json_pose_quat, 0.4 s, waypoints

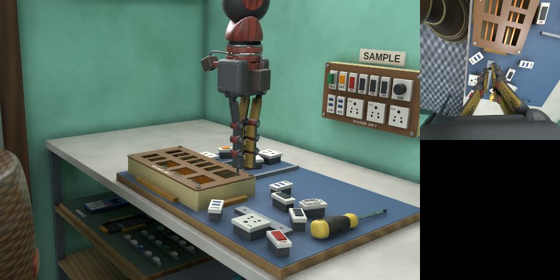R 569 -7 130, 1 0 -100, 80 60 1, 7. Camera 304 -818 380, 24 94 -25, 97 -24 2
{"arm": {"position": [0.569, -0.007, 0.130], "rotation": [0.005, 0.449, 0.894, 0.002], "gripper": 0.007}}

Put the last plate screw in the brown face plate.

{"arm": {"position": [0.535, 0.046, 0.129], "rotation": [0.001, 0.046, 0.999, 0.003], "gripper": 0.000}}
